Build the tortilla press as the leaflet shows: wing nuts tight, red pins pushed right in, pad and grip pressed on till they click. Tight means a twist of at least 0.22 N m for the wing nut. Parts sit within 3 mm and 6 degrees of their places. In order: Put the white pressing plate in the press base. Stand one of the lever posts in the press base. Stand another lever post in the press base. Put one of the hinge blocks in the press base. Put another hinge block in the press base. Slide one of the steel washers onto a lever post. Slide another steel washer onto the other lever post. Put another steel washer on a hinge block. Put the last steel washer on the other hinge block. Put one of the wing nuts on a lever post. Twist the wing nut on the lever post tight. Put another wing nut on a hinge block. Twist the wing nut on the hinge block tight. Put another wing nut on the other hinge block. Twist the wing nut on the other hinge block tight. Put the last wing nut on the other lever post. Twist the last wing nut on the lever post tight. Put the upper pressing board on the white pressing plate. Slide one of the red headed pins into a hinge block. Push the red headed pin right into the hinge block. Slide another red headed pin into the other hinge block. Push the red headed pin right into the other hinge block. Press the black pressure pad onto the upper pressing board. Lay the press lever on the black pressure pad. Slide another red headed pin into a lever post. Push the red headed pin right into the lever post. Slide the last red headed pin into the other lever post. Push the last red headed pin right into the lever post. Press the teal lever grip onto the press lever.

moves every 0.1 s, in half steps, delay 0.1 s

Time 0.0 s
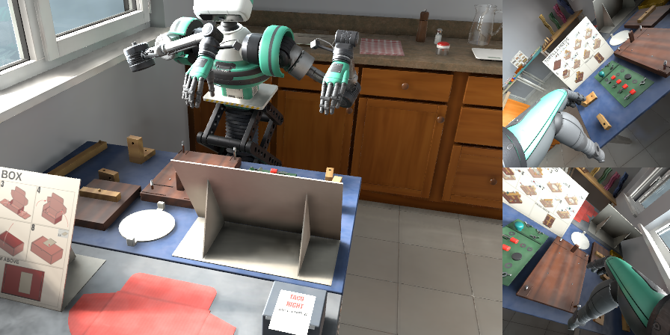C527 R460630638500600500459500409096t515488623i521606624m504606625r487607622l472604602e396610695 L563631626500600500542500591096t515512623i521394624m504394625r487393622l472396602e592645698

hold
Lm500502500
Li498500500m500519499r500511501l500502501
Li496500500m500544485r500542494l502524507
Li495500500m502554462r502563467l506554496
Lm502539457r503548448l507560467
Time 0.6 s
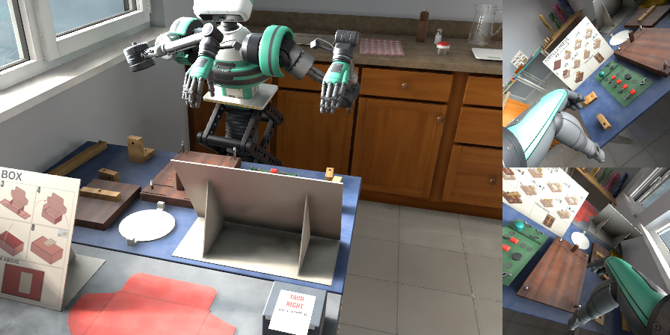C527 R460630638500600500459500409096t515488623i521606624m504606625r487607622l472604602e396610695 L563631626500600500542500591085t515512623i518395624m504430616r487426619l473413608e592645698

Li498500500m502515471l504536455
Lm501504488l501509467
Lm500501494l500499488
Lm500500496r500500495l501499495
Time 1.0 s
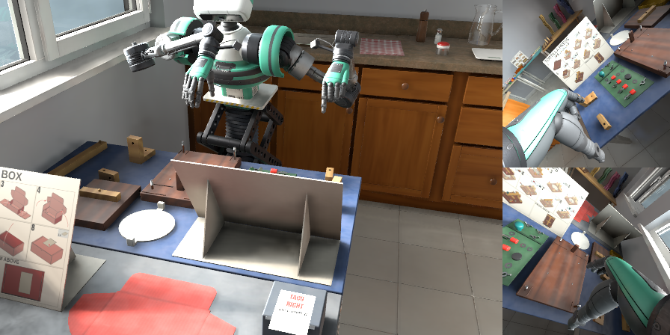C527 R460630639500600500459500409096t515488623i521606624m504606625r487607622l472604602e396610695 L563631626500600500542500591072t515512623i515395624m506457578r490460570l478462564e592645698

R499492502e496474505 L499492502l501499496
R501474503e490430516 L501476503r500500498l501500498e491492490
R501456503497500501500e491398525 L503458503497500501500r500500499l500500499e484480484
R501446503e496394528 L502448505e486468485
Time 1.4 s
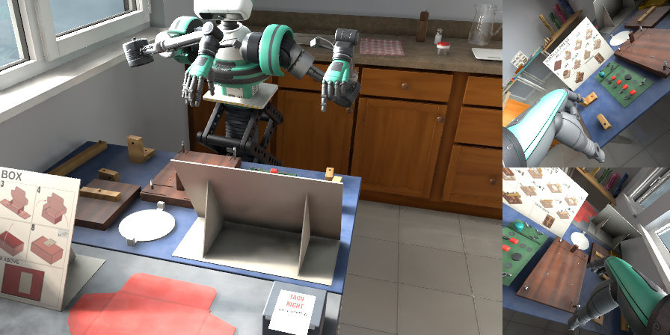C527 R461626639500600499459499409096t515488623i521606624m504606625r487607622l472604602e395597697 L563628626499600500542500591072t515512623i515394624m506456575r490460567l479461560e591643696

R501448503e499406527 L501448503e492460487
R498456499501500498500e502418524 L498454499501500498500e491460489
R497468497e503430522 L499468497e489466496
R497484497503500499500e503448516 L499484497503500499500e487482500
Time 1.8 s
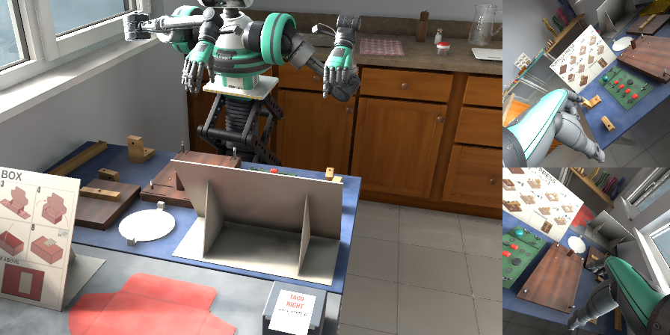C527 R461616639500600499459499409096t515488623i521606624m504606625r487607622l472604602e396579703 L564617627499600500542501591072t515512623i515394624m506456575r490460566l479461560e589635694

R500498500e502476507 L499498497
R500504500e502494501
hold
hold
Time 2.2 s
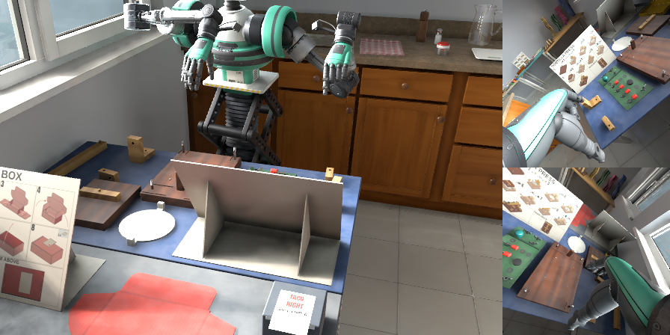C527 R460616639500600500459500409096t515488623i521606624m504606625r487607622l472604602e396575704 L563617626500600501542499591072t515512623i515394624m506456575r490460566l479461560e588634694

hold
B502503495
B509512482
B518523466
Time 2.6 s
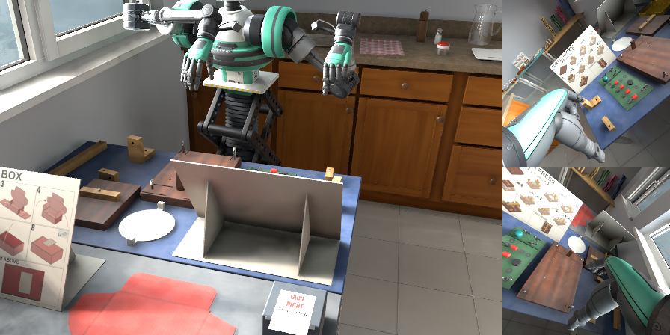C527 R459615639500600500458500409096t515488623i521606624m504606625r487607622l472604602e396575703 L562616625500600500543500590072t515512623i515394624m506456575r490460566l479461560e588634690

B526533452
B532539441
L502504494 B536543434
B536543432
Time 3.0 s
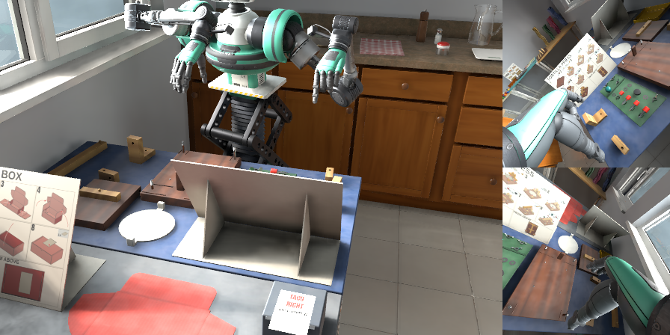C527 R451615626500600500444500417096t515488623i521606624m504606625r487607622l472604602e398575701 L550617597499600501556500583072t515512623i515394624m506456575r490460566l479461560e584634655

B533541436
B529535445
B522527459
B513517475
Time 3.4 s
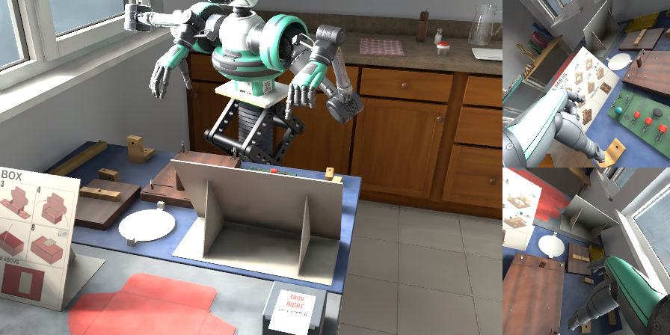C527 R437616615500600500431500428096t515488623i521606624m504606625r487607622l472604602e398575698 L530617569500600501570499572072t515512623i515394624m506456575r490460566l479461560e575634623

hold
hold
hold
hold
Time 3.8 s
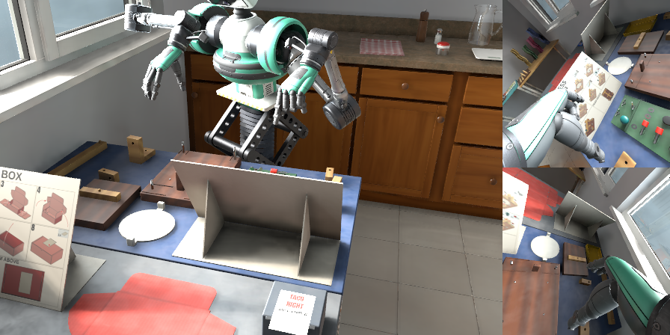C527 R435615614500600500428500430096t515488623i521606624m504606625r487607622l472604602e398575698 L526616565500600501572500569072t515512623i515394624m506456575r490460566l479461560e574634620

hold
hold
hold
hold
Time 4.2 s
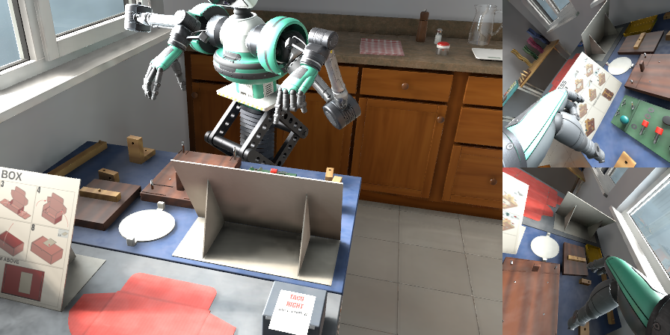C527 R435616613500600500429500430096t515488623i521606624m504606625r487607622l472604602e398575698 L526617565500600501572499570072t515512623i515394624m506456575r490460566l479461560e574634620

L478510501500506500500t500496501i500504501e514492507
L454528499502514501500t500490502i500509502e530480512
L429544499502524501500t500489501i500512501e525478507
L410554498503530503500t500489500i500513496e508484494
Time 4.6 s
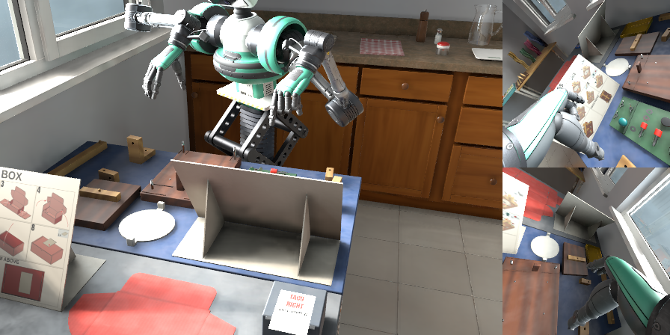C527 R435615614500600500429500430096t515488623i521606624m504606625r487607622l472604602e398575698 L520620565500600502577499564061t515505625i515402625m506456575r490460566l479461560e578630621

L399560497503532503500t500490495i500511491
L397562498503532503500t500490489i500511484e481492474
L397562498503534503500t501489484i501511487e475492468
L397562498502534505500t500490487i501510492
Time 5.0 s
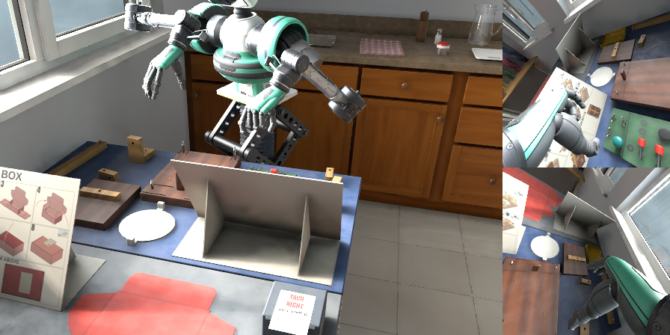C527 R435615614500600500429500430096t515488623i521606624m504606625r487607622l472604602e398575698 L499633565500600505590498544037t516490617i516420612m506456575r490460566l479461560e575627615

L398562496502532505500t500494493i500503498
L398562496503532503500t500497497i500503499e447492456
L398562494503532503500t500496499e425518461
L396562496502532505500t500496499i500504499m500500499
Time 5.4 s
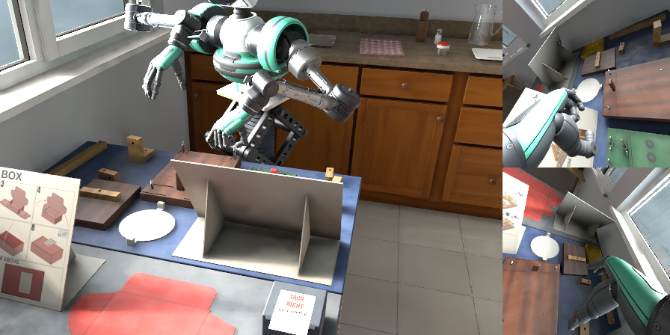C527 R435615614500600500429500430096t515488623i521606624m504606625r487607622l472604602e398575698 L477647564500600508598498520026t516482607i516427607m506456575r490460566l479461560e564625606

L393562497503534503500t500499500i500501500
L393562497503534503500t500499500i500502500
L395562497503534503500t501494498i501506498m500500497r500500498l500500498
L399564499502532501500t501500500i500500501m500500501r500499500l500499500
